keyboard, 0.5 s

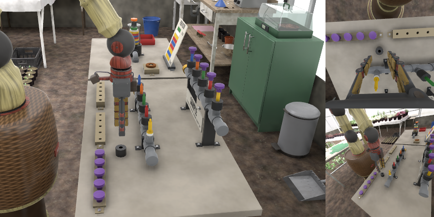R -112 582 995, -1 100 1, -14 -1 99, 52. Camera 697, 2 46 89, 100 -4 0

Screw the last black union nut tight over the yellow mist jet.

> a2 f45 s2 i1 q29
